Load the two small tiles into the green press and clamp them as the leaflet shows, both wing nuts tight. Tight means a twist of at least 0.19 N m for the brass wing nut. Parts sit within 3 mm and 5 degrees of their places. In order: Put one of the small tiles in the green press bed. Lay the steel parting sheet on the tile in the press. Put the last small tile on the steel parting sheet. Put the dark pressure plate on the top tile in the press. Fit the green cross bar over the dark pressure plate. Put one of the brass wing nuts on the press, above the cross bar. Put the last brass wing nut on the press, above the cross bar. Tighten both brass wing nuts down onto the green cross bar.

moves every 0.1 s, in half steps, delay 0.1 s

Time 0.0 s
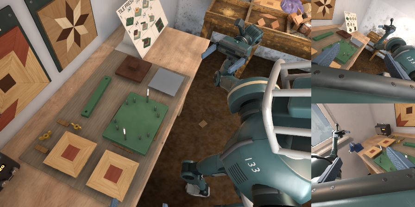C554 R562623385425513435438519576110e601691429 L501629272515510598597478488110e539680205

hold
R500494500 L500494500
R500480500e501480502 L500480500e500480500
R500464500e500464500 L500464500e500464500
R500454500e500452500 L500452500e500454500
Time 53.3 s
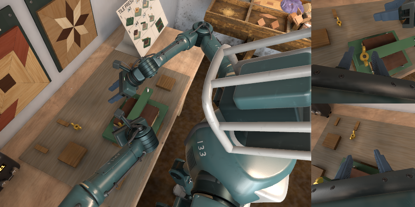C554 R464669379430571493490500600053e557629434 L478666343457569558581500559043e462612251

L417490432507492506500
L412502426508490507500
L412506426508490507500
L412506426508490507500
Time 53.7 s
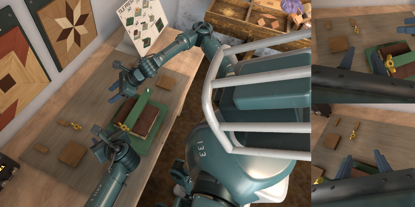C554 R464669379430571493490500600053e558629434 L461664328450563559576500565040e467615228

L414504427510490507500
L428504438507492506500
L446504454504494505500
L471502476
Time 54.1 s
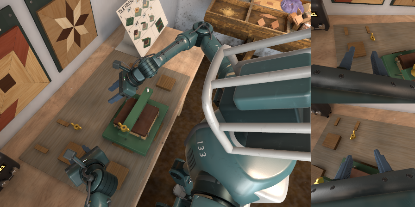C554 R464669379430571493490500600053e558629434 L443665313444557559572499569040e478623207

hold
hold
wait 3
L499500503
hold
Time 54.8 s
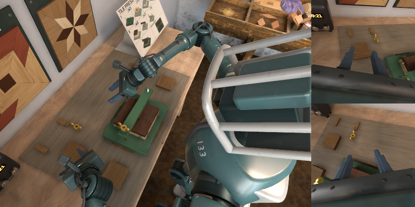C554 R464669379430571493490500600053e557629434 L442665312443557559572499570040e479623206

hold
hold
R480510489
R455522478
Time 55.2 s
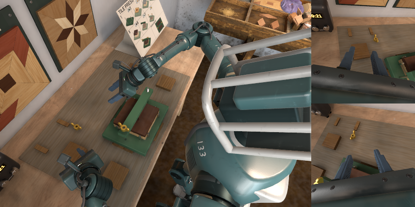C554 R464669379430571493490500600053e557629434 L442665313443557559572499570040e478623206

R432534467
R419540462 L500500500
R413542458
R411542457
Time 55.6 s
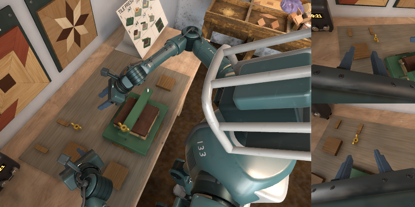C554 R451675373430571493490500600053e544632427 L442665313443557559572499570040e478623206

R413542458
R422542463
R444540473
R467532484
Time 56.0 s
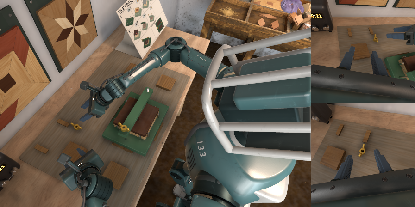C554 R432686363430571493490500600053e527638413 L442665313443557559572499570040e478623206

R486520493
hold
hold
hold
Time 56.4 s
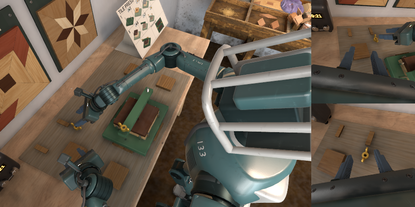C554 R429689362430571493490500600053e526640411 L442665313443557559572499570040e478623206

R494514501
R487532499
R481550497501500502500
R479556498
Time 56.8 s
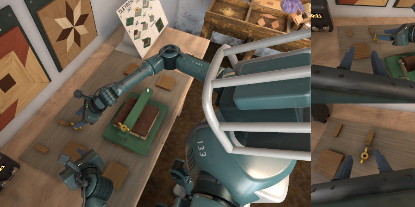C554 R427694362430571493490500600053e525641410 L442665313443557559572499570040e478623206

R482552499
R487542499
R491530500
R493522499498500501460
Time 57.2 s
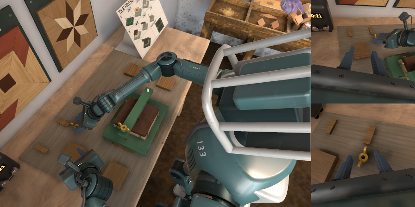C554 R424704362429571494490499600053e523647406 L442665313443557559572499570040e478623206

R495512498498500501460
R497506499500500500460
R498500501500500500461
hold
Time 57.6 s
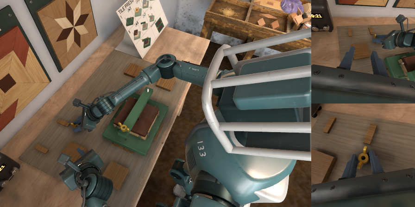C554 R423706361429570493490500600022e523649405 L442665313443557559572499570040e478623206

hold
hold
R505476502
R515452504
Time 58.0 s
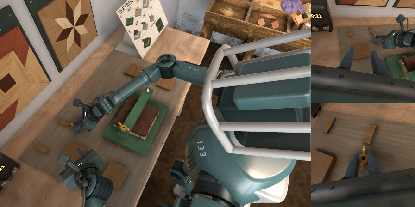C554 R423706362429571493490500600021e523649405 L442665313443557559572499570040e478623206

R538436516500498500500
R562436527502496499500
R579442535500494500500
R589452537500494500500
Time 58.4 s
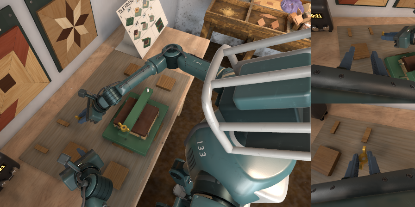C554 R432693366429570492489499599021e528643413 L442665313443557559572499570040e478623206

R592462540500494500500
R594464539499494498500
R594466539499494498500
R594464539500494500500
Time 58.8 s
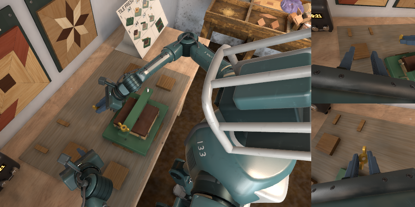C554 R454683375430570489484500599021e549636430 L442665313443557559572499570040e478623206

R594466539500494500500
R592464540500494500500
R592466540502492499500
R594464539
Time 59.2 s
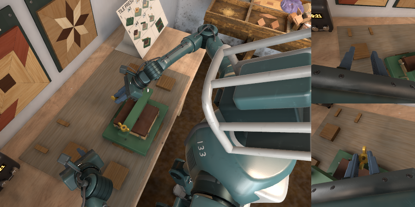C554 R474676383430570486479499598021e571632437 L442665313443557559572499570040e478623206

R594466539499494498500
R591466538499494498500
R589468537500492500500
R584476535500494500500
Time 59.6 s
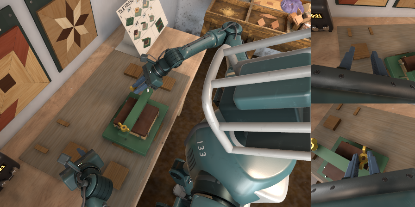C554 R493669391431570483475499597021e596630437 L442665313443557559572499570040e478623206

R560492526500496500500
R535508515
R514512507
hold
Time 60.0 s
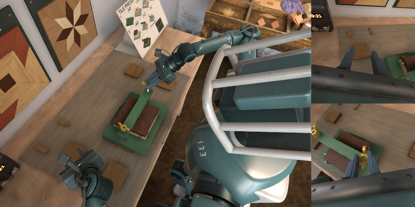C554 R502669395431570482474499596021e609631434 L442665313443557559572499570040e478623206

hold
hold
R498510501 L518498516494498492494e484476523
R497522499 L538498536485496481485
R498528501 L558496555476492471500
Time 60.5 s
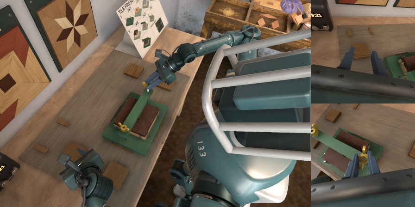C554 R502670395432571482474499596021e609631434 L445665315445561557571498570033e475619212

R498524501 L571498567468490464488
R500514500 L580496571467490460500
L584494570467492460493
L586494569467492460500
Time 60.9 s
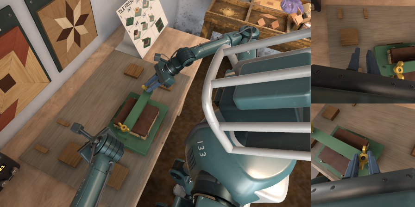C554 R502674395432571482474499596021e608631434 L457664327458581540566497575017e467609232

L586494569466490458496e496464638
L587500571466490458500e506478635
L583506568469492461495e512498629
L568520553475494469500e510514601
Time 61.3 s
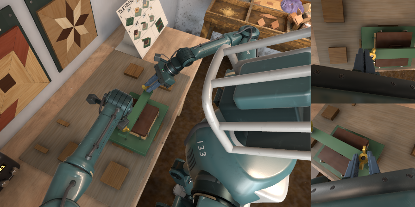C554 R502674395432571482474499596021e608631434 L475663341483597516560498580002e466601261

L547528536484496479500
L525522517492498488500
hold
L500500500500500500500
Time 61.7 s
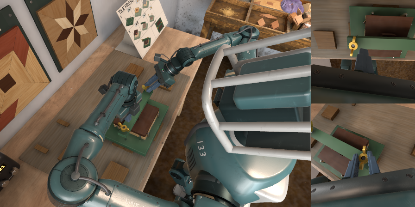C554 R502674395432571482474499596021e608631434 L486668350500600502557499582000e467605277

hold
hold
hold
hold
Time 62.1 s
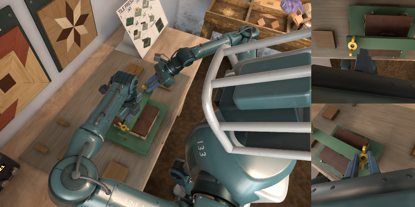C554 R502674395431571482474499596021e608631434 L486668350500600502557499582000e467605277

hold
L499500498
hold
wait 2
R500500500500498500522
